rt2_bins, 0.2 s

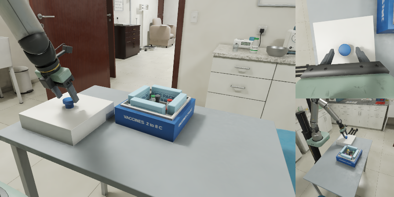R 452 146 902, 39 0 -92, -1 -100 0, 70. Camera -23 -378 1190, 84 37 -40, 41 -91 3

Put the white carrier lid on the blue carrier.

0 131 128 116 128 128 128 94
